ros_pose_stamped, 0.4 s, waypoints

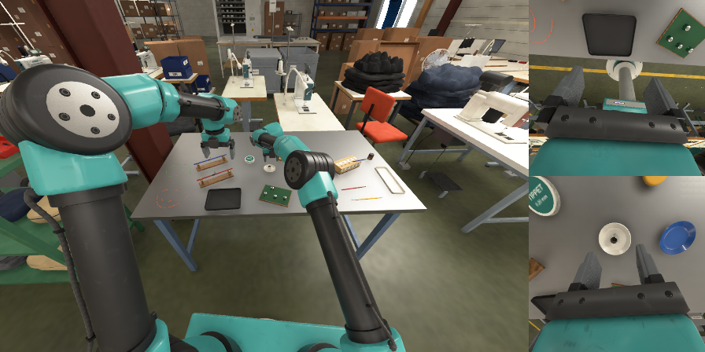R 846 28 96, 26 3 -97, 14 -99 1, 56. L 623 229 270, 0 0 -100, 0 -100 0, 94. Camera 53 6 687, 73 6 -68, 8 -100 0
right_pose: {position: {x: 0.8463, y: 0.0282, z: 0.0958}, orientation: {x: -0.989, y: -0.071, z: -0.132, w: 0.006}}
right_gripper: {position: 0.0559}
left_pose: {position: {x: 0.6225, y: 0.2291, z: 0.2704}, orientation: {x: 1.000, y: 0.000, z: 0.000, w: 0.001}}
left_gripper: {position: 0.0940}

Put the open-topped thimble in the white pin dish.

right_pose: {position: {x: 0.8194, y: 0.0103, z: 0.1336}, orientation: {x: -0.989, y: -0.072, z: -0.132, w: 0.006}}
right_gripper: {position: 0.0940}
